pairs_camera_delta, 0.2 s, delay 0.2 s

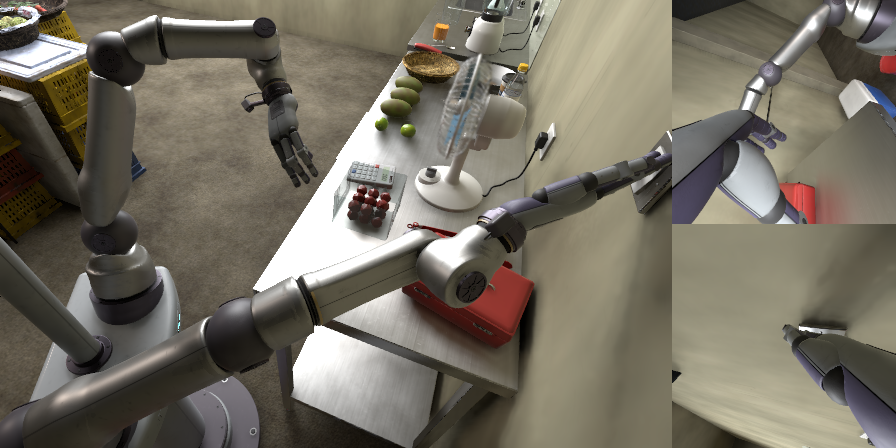R 316 -126 481, 21 -97 11, 98 20 -8, 31, tips 61 114 82, 34 160 104, 5 164 118, -22 160 105. L -70 -129 806, 51 73 46, 6 -56 83, 106, tips 16 13 136, 28 -115 137, 6 -115 138, -18 -116 134. Camera 729, 6 -68 -73

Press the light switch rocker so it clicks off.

R: position x=-46 y=+40 z=+8 rotation rx=-1.1 ry=-0.6 rz=-13.0 grip=+6 thumb thumb_x=+0 thumb_y=+0 thumb_z=+0 index index_x=+0 index_y=+0 index_z=+0 middle middle_x=+0 middle_y=+14 middle_z=-18 | L: position x=+0 y=+0 z=+0 grip=-1 thumb thumb_x=+0 thumb_y=+0 thumb_z=+0 index index_x=+0 index_y=+0 index_z=+0 middle middle_x=+0 middle_y=+0 middle_z=+0 ring ring_x=+0 ring_y=+0 ring_z=+0
